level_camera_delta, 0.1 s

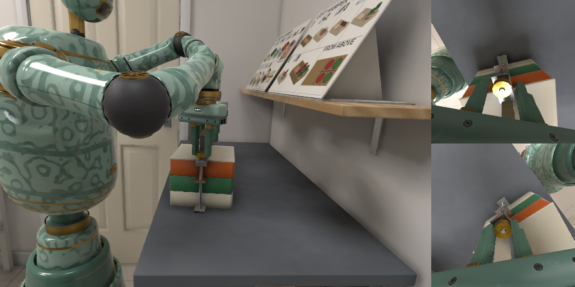R -28 168 651, 0 100 0, -90 0 44, 25. L -16 173 856, 0 100 -1, 86 0 -50, 41. Base. Camera 335, 1 22 98, 100 -4 0

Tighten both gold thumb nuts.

R502500499500500500475 L501500500500500500460 B500500500
